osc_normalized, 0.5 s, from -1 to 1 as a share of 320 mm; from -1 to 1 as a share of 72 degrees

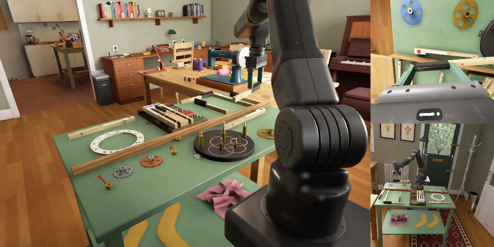R 526 -416 158, 0 -1 -100, -25 97 -1, 89. Base. Camera -115 415 410, 75 -52 -39, -58 -81 -4

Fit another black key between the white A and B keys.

[0.259, 0.360, 0.003, -0.009, -0.002, 0.326, -0.43, 0.000, 0.000, 0.000]
